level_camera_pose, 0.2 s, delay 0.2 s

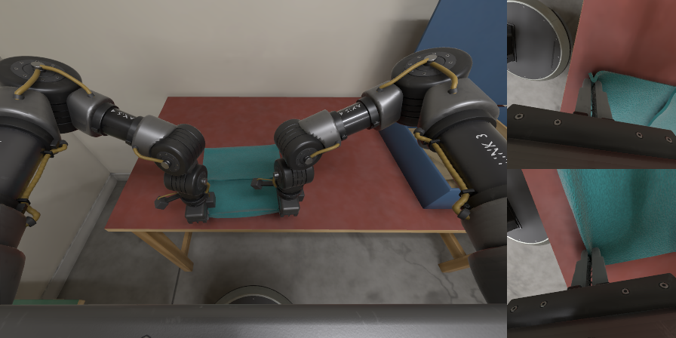R 91 568 283, 0 100 3, -7 -3 100, 4. L -150 568 263, 0 100 3, -7 -3 100, 4. Base. Head 0 52. Camera 578, 0 79 62, 100 0 0
R523642321500600503493497600004 L462642316500600503493497600004 B500500500 E500500

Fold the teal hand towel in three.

R523632324502599485493515599001 L462632319501599484493516598002
